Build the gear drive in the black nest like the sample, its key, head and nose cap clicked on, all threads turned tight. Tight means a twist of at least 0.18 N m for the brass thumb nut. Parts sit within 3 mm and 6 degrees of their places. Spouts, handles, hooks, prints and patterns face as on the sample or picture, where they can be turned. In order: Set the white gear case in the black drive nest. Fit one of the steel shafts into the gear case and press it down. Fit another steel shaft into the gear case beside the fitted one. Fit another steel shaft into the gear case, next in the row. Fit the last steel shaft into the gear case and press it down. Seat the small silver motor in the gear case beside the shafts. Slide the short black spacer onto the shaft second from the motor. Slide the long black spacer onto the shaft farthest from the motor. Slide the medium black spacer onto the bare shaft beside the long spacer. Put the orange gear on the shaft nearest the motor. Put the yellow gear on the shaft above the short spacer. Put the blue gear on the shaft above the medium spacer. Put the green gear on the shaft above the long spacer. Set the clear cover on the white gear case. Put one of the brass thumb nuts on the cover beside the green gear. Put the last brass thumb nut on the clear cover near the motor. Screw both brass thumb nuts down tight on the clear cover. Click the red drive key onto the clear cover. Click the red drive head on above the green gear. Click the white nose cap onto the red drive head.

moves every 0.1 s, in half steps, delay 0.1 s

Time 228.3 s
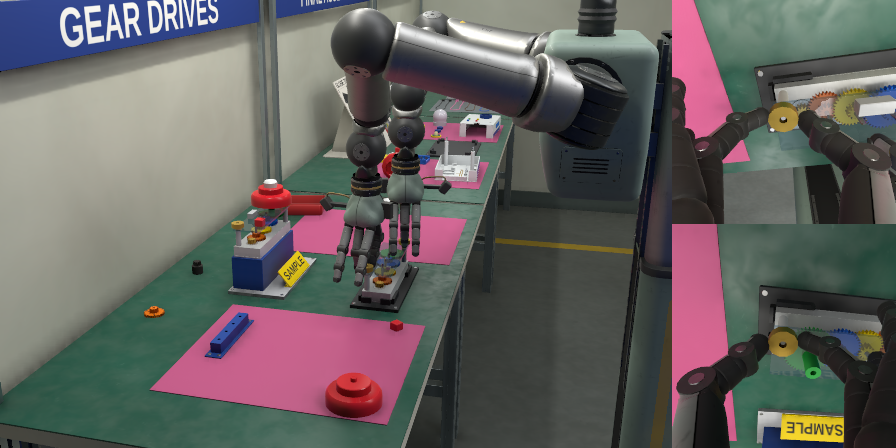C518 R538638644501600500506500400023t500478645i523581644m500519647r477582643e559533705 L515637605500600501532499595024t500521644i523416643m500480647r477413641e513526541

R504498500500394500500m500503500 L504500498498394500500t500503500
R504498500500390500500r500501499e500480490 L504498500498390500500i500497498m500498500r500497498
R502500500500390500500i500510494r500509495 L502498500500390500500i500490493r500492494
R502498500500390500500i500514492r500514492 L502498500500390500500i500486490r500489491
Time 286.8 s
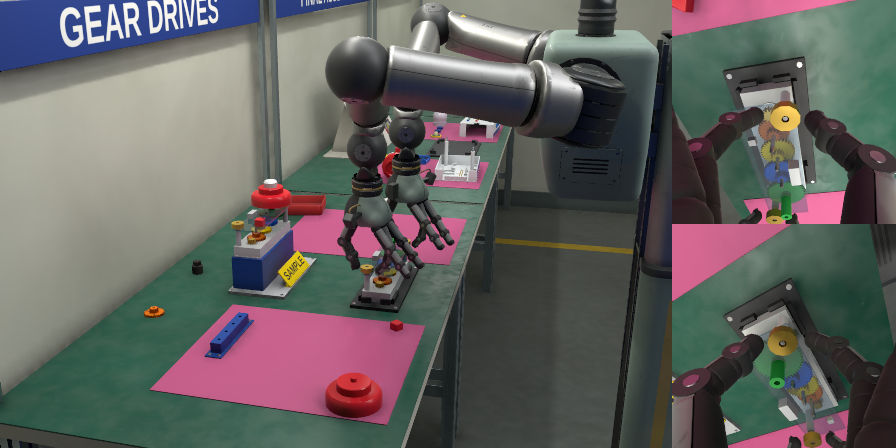C518 R538638643501600500576500436034t500473645i523599633m500525647r477603629e559530704 L515637605500600500413500550034t500527645i523403634m500475647r477398630e511534539

R502496500 L502496500i500496497
Ri500504496 Li500496496
Ri500503498
hold
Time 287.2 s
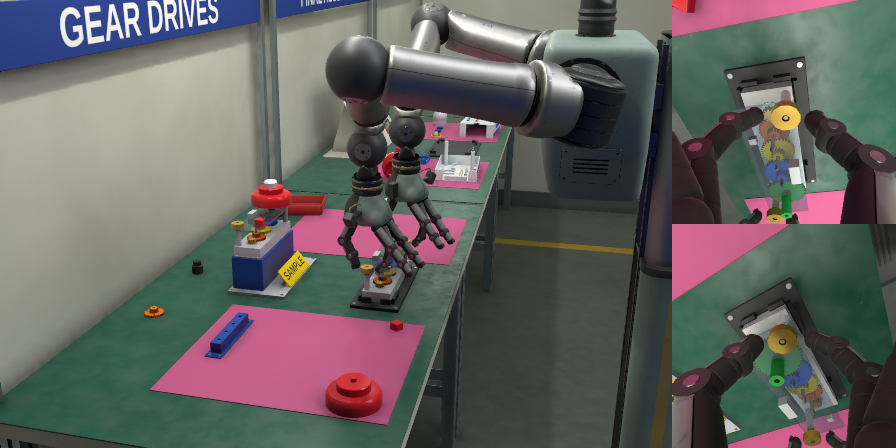C518 R538638643501600500576500436034t500473645i523599632m500525647r477602629e559530704 L515637605500600500413500550034t500527645i523399631m500475647r477398630e511534539

R502494500i500504497 L502496500t500498500m500502500
R504474500i500502498 L502482500t500496499m500506499
R504454506 L504468494500502502500t500487496i500504503m500519494r500502502
R504450536500496500500 L514468469500508502500t500498499i500499500m500503499r500500499
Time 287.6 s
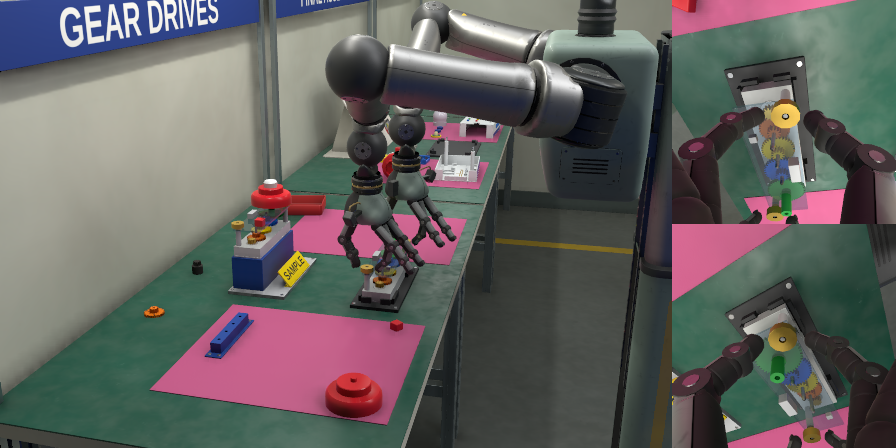C518 R538634644501600500577499436034t500473645i523602630m500525647r477602629e561527705 L515635605500600500413500550029t500525645i523398629m500478646r477398630e512532538

R501458568500492500500i500502498 L527482443500516500500t500501501m500496502
R501474592500492500500i500503497 L534510424500520500500m500491503r500498498e511500433
R501490600500492500500 L536536418500522500500r500496496
R501496602502490500500e565498559 L534550418500522500500r500496496
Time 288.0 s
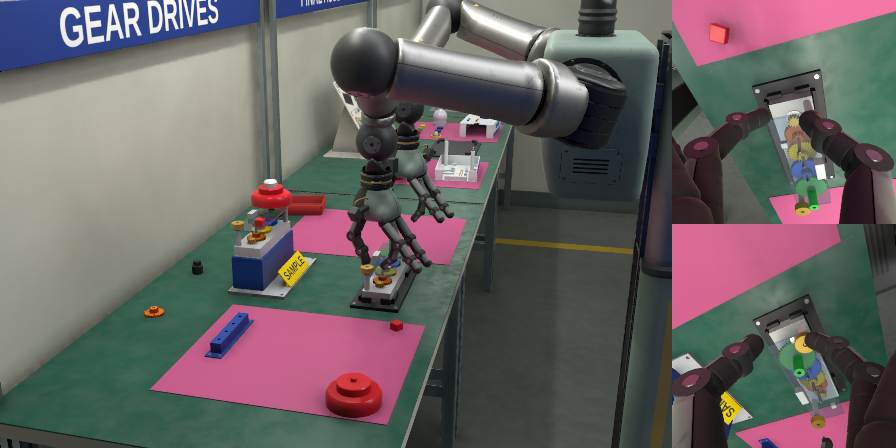C518 R539627660501600500580499440034t500473645i523600631m500525647r477602629e574524719 L521634591499600501420499560027t500523645i523397629m500479646r477401632e514532523

R501496600502490500500e565498553 L532550424500520500500
R501496600500492500500e565506549 L527542437498520500500r500496496
R503498604500492500500e564508543 L522532451498518500500r500496496
R503498604502492502500 L513518473500512500500
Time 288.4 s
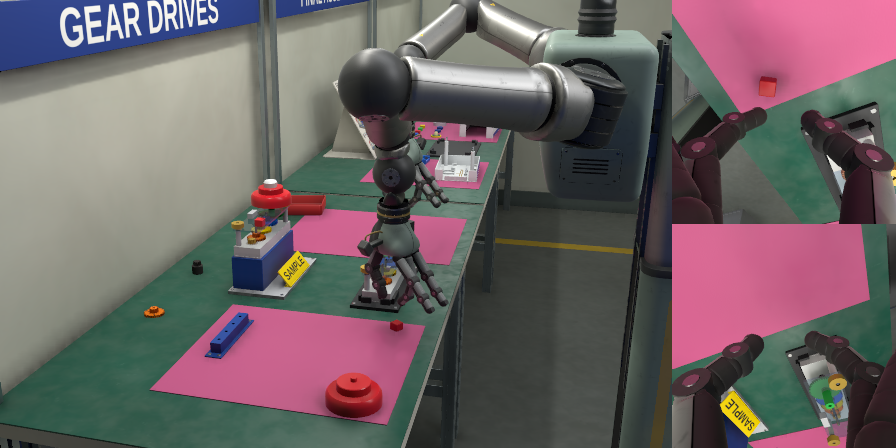C518 R539626682501600499584499445034t500473645i523600631m500525647r477602629e589525730 L527644576499600500431499572028t500524645i523397629m500478647r477401632e516538512

R501498602502492502500 L506504492
R501496602502490500500
R501496602502490500500
R501496602502492500500e537506516
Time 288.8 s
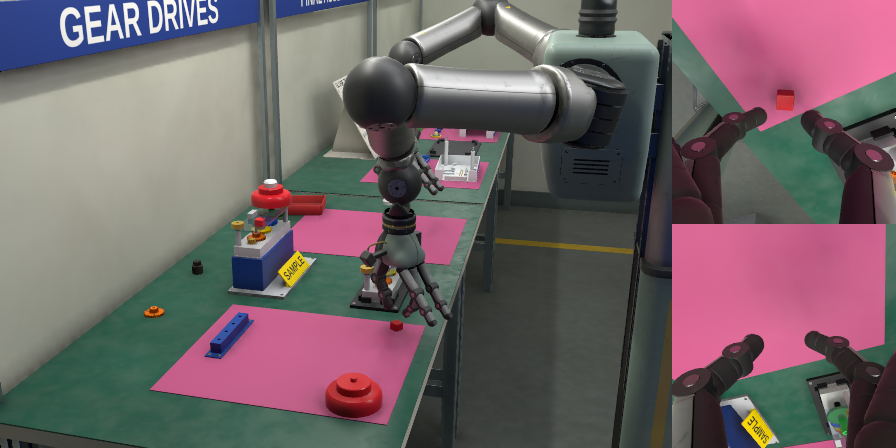C518 R539626705501600500587499452034t500473645i523600631m500525647r477602629e602528737 L528646574499600500434499575028t500524645i523397629m500478647r477401632e517539511

R501496600500492500500e531500510
R501496600500490500500
R501496600502490500500
R501496600502492500500
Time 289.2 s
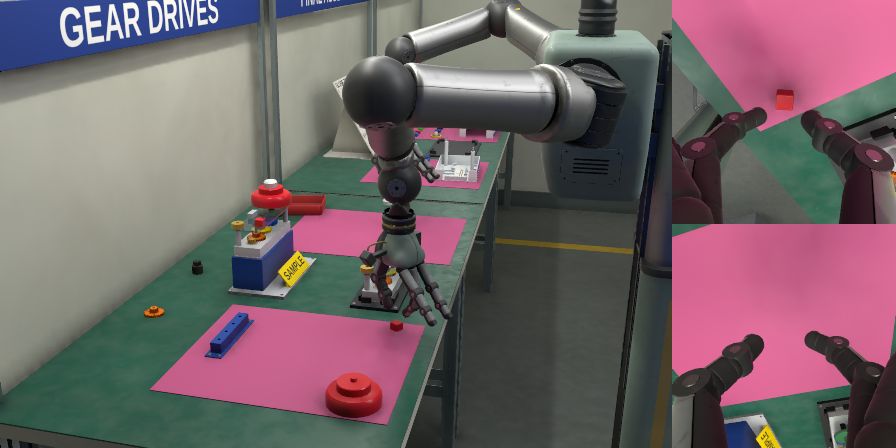C518 R540626728501600499591499458034t500473645i523600631m500525647r477602629e608529739 L528646574499600500433499575028t500524645i523397629m500478647r477401632e517539511

R501498600502492502500
R503498600502492502500
R501496598502490500500
R501496598502490500500
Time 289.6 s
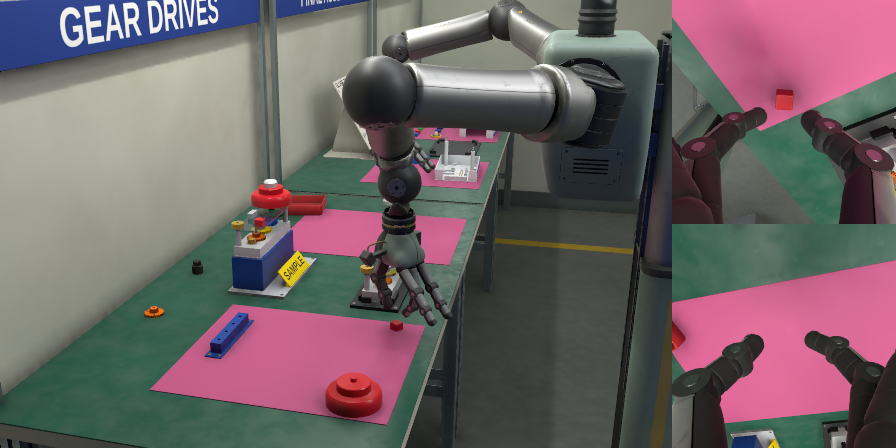C518 R540626751500600499593499463034t500473645i523600631m500525647r477602629e609531739 L528646574499600500433499575028t500524645i523397629m500478647r477401632e517539511

R501496594502492500500
R500496580500492500500
R501496562500492500500
R502496534502494502500
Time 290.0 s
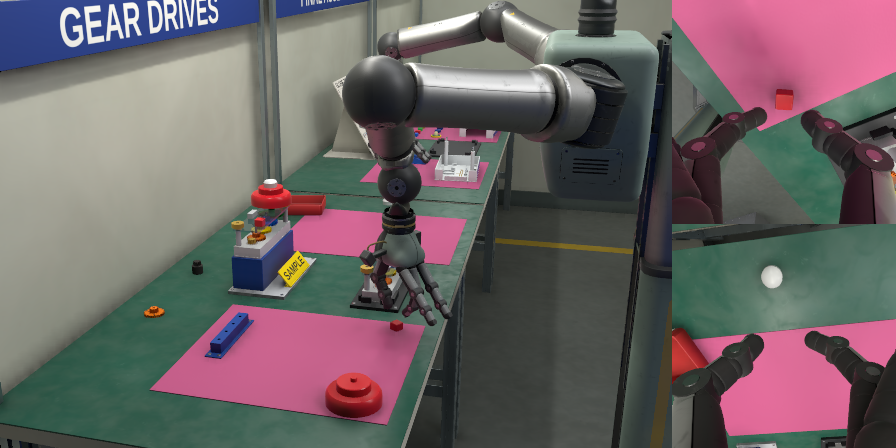C518 R540625771501600499595499470034t500473645i523600631m500525647r477602629e602532738 L528646574499600500433499575028t500524645i523397629m500478647r477401632e517539511

R500496508
R504496498502500500500
hold
hold
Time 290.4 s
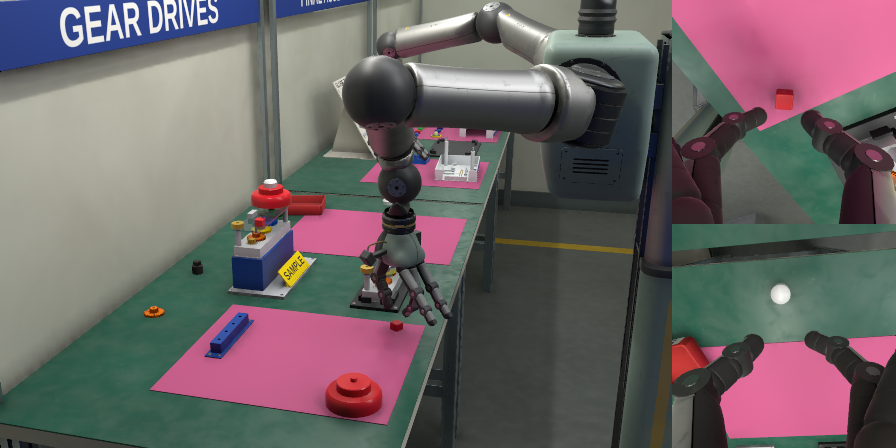C518 R540625774500600500596500472034t500473645i523600631m500525647r477602629e602532738 L528646574499600500433499575028t500524645i523397629m500478647r477401632e517539511

hold
L500500498
R502498496 L500500496
hold
hold
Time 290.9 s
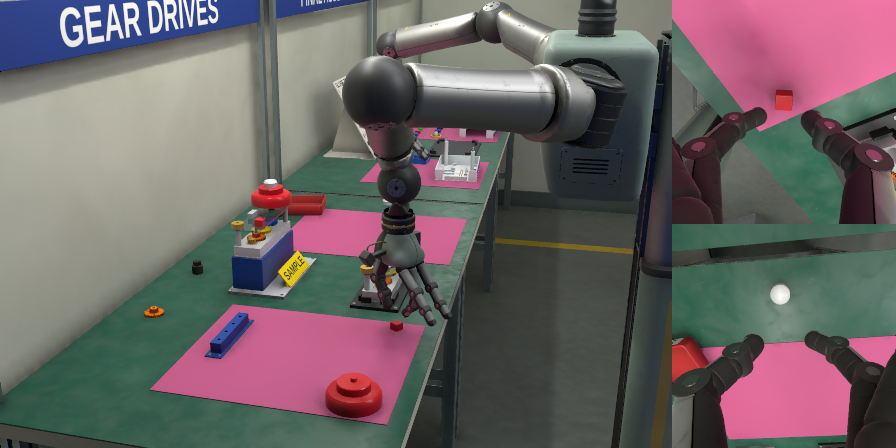C518 R540625774501600500596500472034t500473645i523600631m500525647r477602629e602532738 L528646574500600500433499575028t500524645i523397629m500478647r477401632e517539511

L502500498
hold
L502508498500498500500
L502522498500496500500
L502532498
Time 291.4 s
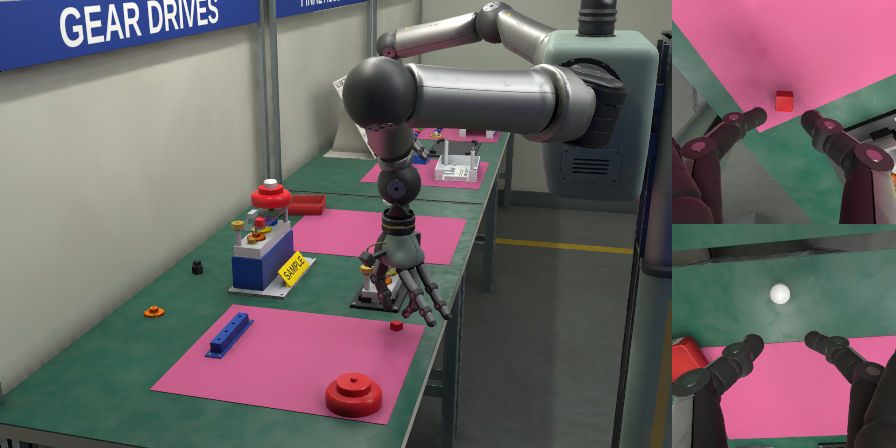C518 R540625774500600500596500472034t500473645i523600631m500525647r477602629e602532738 L528647574499600500433500574028t500524645i523397629m500478647r477401632e516541511

L500532498
L502524500
hold
L502500498
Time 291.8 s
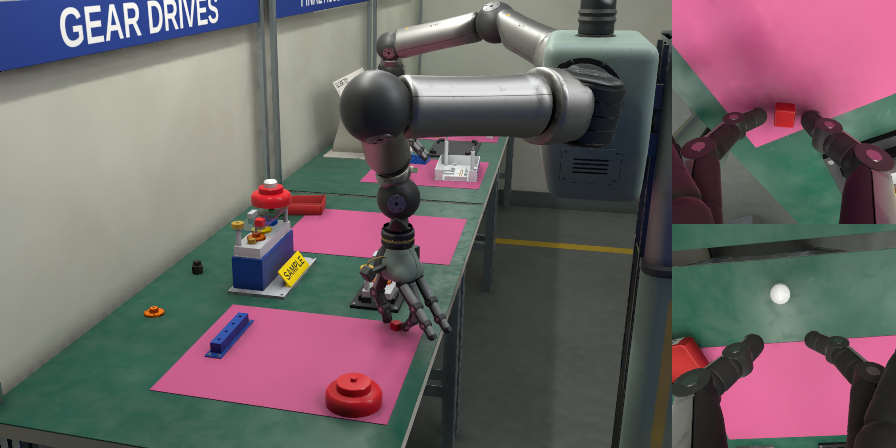C518 R540625774501600500596499472034t500473645i523600631m500525647r477602629e602532738 L528654574500600500432500573028t500524645i523397629m500478647r477401632e515544512

hold
hold
Lt500496500m500503500r500497497
Lt500495500m500505500
Lt500495500
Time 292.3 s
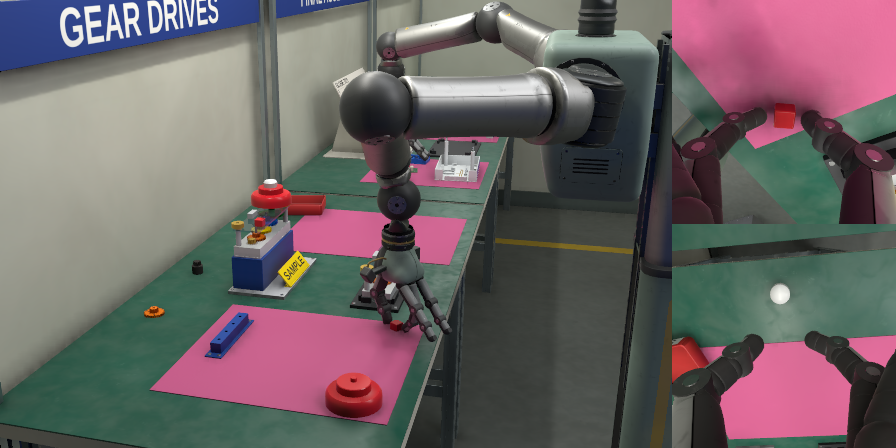C518 R540625774500600500596500472034t500473645i523600631m500525647r477602629e602532738 L528653574500600500432500573026t500523645i523397629m500479647r477401633e516544512

Lt500495500m500505500r500496496
Lt500495500m500505500
Lt500495500m500505500
Lt500499500m500501500
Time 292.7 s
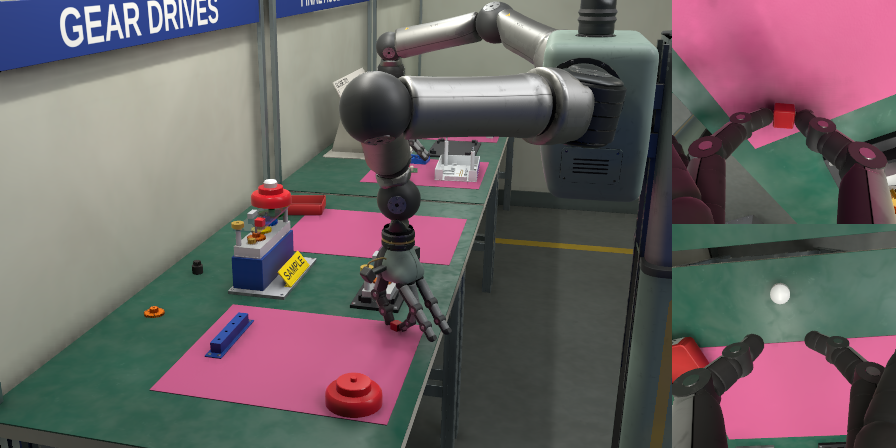C518 R540625774501600500596500472034t500473645i523600631m500525647r477602629e602532738 L528653574500600500432500573015t500517645i523397629m500484647r477402633e516544512

Lt500497499i500502502m500505498r500497497
Lt500494497i500506505m500510495r500500499
Lm500510496r500503503
L502496498t500493497i500506505m500510496r500505504
L502488498i500506505m500510497r500505503
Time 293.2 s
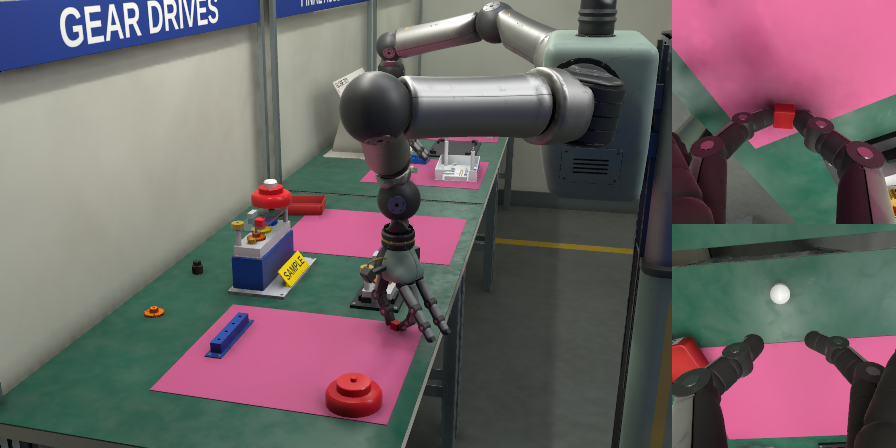C518 R540625774501600500596500472034t500473645i523600631m500525647r477602629e602532738 L528653574500600500432500573013t500517645i523402633m500485646r477405636e516544512

L500476502500494500500i500506505r500504503
L500460510500482500500i500507505r500503502
L499448530500474500500r500505503e493464528
L499442554500472500500r500503502e487458555
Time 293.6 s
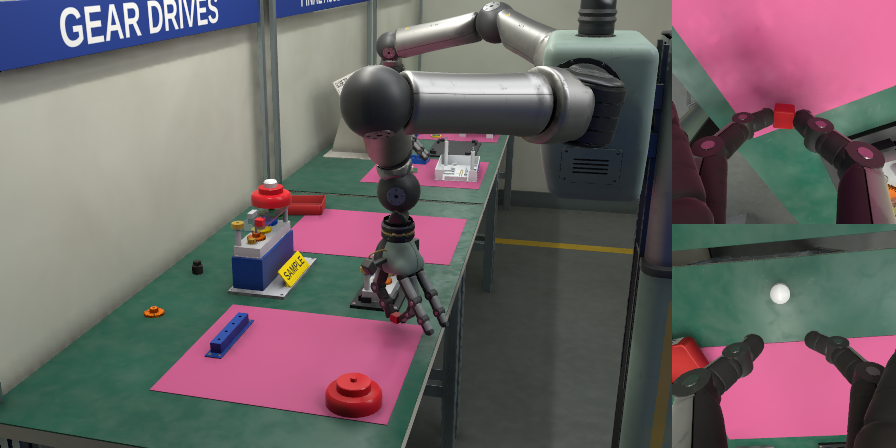C518 R540625773501600500596500472034t500473645i523600631m500525647r477602629e602532738 L528647576500600500426500567013t500516645i523409639m500485646r477410639e515539514

L498444576500472500500i500503502r500503502
L498450586500472500500i500504502r500503502
L496458590500472500500r500502501
L496464586500472500500
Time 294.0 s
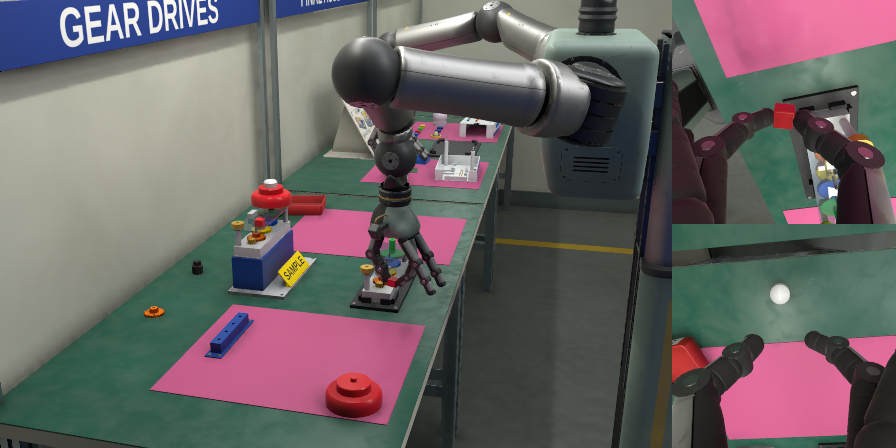C518 R540625774501600500596499472034t500473645i523600631m500525647r477602629e602531738 L527635594499600500413499550013t500516645i523414641m500485647r477414642e512532532

L498478572500472500500i500504502
L501500552502472500500i500505502r500501500
L501512528502478500500e497510530
L500508510i500504502r500503501
